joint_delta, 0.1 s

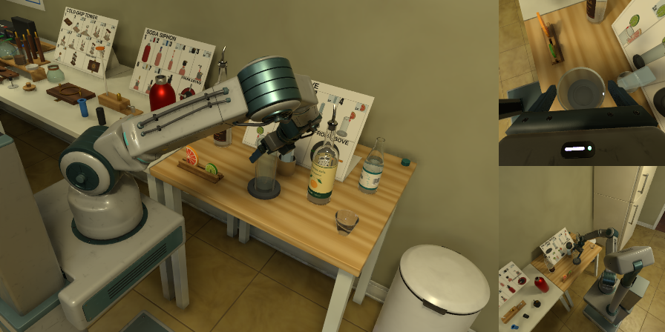R joints 65 59 56 102 -14 44 90, 554 -111 141, 14 57 -81, 97 -24 0, 100. Torso joints 599. Base. Camera -302 -602 774, 69 44 -57, 57 -82 4

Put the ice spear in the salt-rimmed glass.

R511491506498506514495500 B500500500
